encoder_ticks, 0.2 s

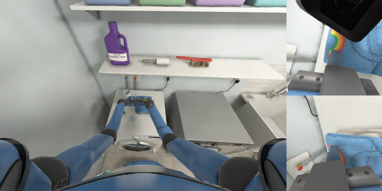R joints -20 22 62 -21 -42 120, 698 -53 112, 72 0 -69, -69 0 -72, 0. L joints -4 25 54 50 -44 -127, 700 55 114, 58 -57 -58, -71 0 -71, 0. Torso joints 841. Base. Camera 107 0 911, 63 0 -77, 0 -100 0
1826,2301,2758,1807,1569,3413,0,2005,2332,2661,2617,1544,600,0,841,0,0,2048

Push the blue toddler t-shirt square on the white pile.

1818,2256,2830,1794,1561,3421,15,1997,2270,2762,2580,1557,638,15,841,0,0,2048
